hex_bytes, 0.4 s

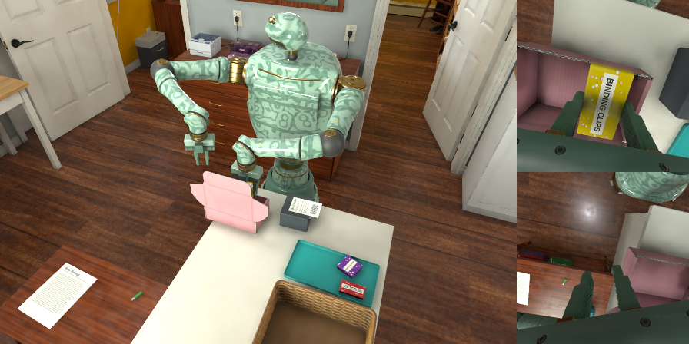R -230 910 1109, -1 100 1, 100 1 3, 27. L -48 966 997, 1 100 0, 93 -1 -38, 49. Base. Camera 1088, -1 66 75, 100 1 0

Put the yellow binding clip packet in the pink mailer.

800800800800800800C198024557E7800800800945800800800
